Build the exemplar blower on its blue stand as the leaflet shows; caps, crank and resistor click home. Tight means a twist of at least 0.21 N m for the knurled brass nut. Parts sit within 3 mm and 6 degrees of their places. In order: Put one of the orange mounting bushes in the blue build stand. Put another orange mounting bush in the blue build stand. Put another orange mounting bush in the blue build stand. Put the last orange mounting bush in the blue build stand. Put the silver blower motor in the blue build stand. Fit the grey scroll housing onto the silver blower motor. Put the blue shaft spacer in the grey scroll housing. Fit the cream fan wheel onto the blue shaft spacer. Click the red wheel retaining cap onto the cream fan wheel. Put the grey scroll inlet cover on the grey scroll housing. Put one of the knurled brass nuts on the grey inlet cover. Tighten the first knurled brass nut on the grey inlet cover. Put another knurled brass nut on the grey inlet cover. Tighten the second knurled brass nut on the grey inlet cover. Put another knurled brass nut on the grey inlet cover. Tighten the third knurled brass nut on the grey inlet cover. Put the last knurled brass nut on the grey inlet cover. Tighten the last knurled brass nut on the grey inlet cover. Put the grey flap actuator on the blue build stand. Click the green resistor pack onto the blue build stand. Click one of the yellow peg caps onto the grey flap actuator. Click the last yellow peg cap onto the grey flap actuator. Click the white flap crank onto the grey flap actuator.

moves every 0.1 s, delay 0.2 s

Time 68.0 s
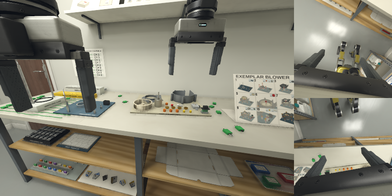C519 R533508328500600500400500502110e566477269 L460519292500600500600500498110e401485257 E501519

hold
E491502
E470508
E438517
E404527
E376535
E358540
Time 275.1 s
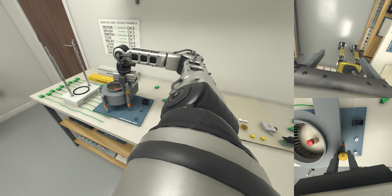C538 R473586372500600501596500472027e542537352 L425514217500600500540500592110e434479148 E434538

R500499499500557500500
R500499499500557500500
R500499499500554500500
R500499499500535501500
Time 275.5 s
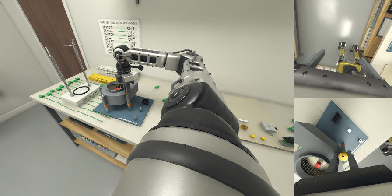C538 R473586372501600500544500410027e542537352 L425514217500600500540500592110e434479148 E434538

hold
R500499499500502500500
hold
hold
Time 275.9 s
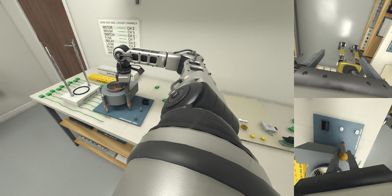C538 R473586372500600500504500400027e542537352 L425514217500600500540500592110e434479148 E434538

R500499499500481500510
R500499499500462500508
R500499500500450500500
R500500501500445500500
R500501501500443500500
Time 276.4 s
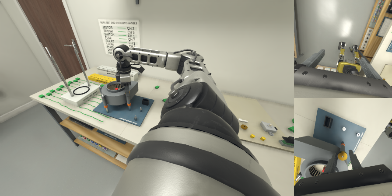C538 R473586371500600500530500405036e542537352 L425514217500600500540500592110e434479149 E434538

R500501500500443500500
R500500500500443500500
R500500500500442500500
R500500500500442500500
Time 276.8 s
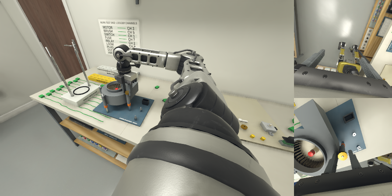C538 R473586372500600500585500447035e542537352 L425514217500600500540500592110e434479149 E434538

R500500500500443500500
R500500500500443500500
R500500500500443500500
R500500500500442500500
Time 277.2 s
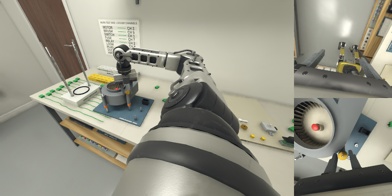C538 R473586372500600500593500537035e542537352 L425514217500600500540500592110e434479149 E434538

R500500500500442500500
R500500500500443500500
R500500500500443500500
R500500500500443500500
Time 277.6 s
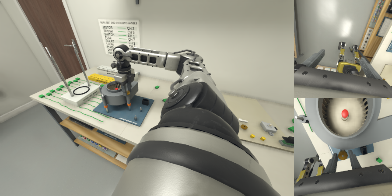C538 R473586372500600500534500594035e542537352 L425514217500600500540500592110e434479149 E434538

R500500500500443501500
R500500500500442500500
R500500500500442500500
R500500500500443500500
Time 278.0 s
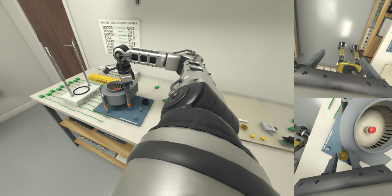C538 R473586372500600500453500588035e542537352 L425514217500600500540500592110e434479149 E434538

R500500500500443500500
R500500500500442500500e501497501
R500500500500442500500
R500499500500443500500
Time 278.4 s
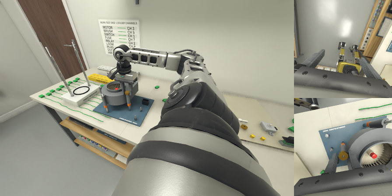C538 R473586372500600500403500524035e542537352 L425514217500600500540500592110e434479149 E434538

R500500500500443499500
R500500500500443500500
R500500500500447500500
R500500500500466500500
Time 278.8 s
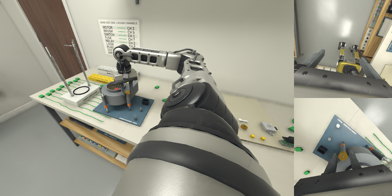C538 R473586372500600500417500444035e542536352 L425514217500600500540500592110e434479149 E434538

R500500500500487500500
hold
R500500500500500500500
R500500500
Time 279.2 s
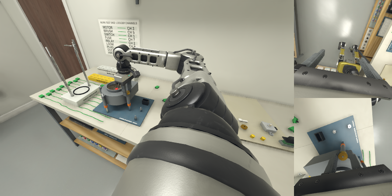C538 R473586372500600500455500411035e542536352 L425514217500600500540500592110e434479149 E434538

R500500500500503500465
R500500500500519500500
R500500500500537500500
R500500500500549500500
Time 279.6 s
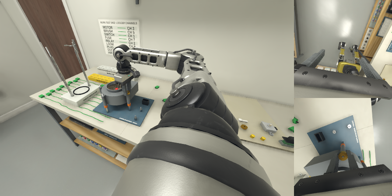C538 R473586372500600500451500413026e542536352 L425514217500600500540500592110e434479149 E434538

R500500500500554500500
R500500500500557500500
R500500500500558500500
R500500500500557500500
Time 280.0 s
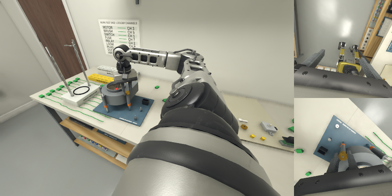C538 R473586372500600500410500457025e542536352 L425514217500600500540500592110e434479149 E434538

R501500500500557500500
R501500500500558500500
R501500500500558500500
R501499500500557500500
